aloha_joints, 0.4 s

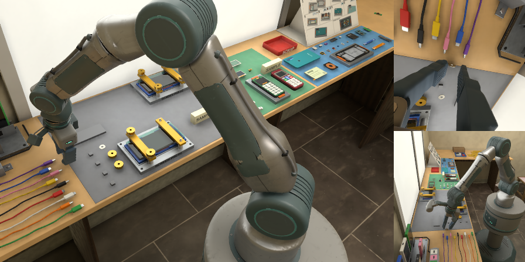R joints -7 31 103 -13 34 131, 626 38 37, 23 -10 -97, 89 -39 25, 26. Torso joints 38. Base. Camera 22 474 760, 30 -67 -68, -88 -47 6
[-0.117, 0.539, 1.796, -0.227, 0.599, 2.279, 0.29, 0.038, 0.000, 0.000, 0.000]

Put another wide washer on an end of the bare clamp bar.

[-0.123, 0.552, 1.806, -0.237, 0.578, 2.296, 0.23, 0.038, 0.000, 0.000, 0.000]
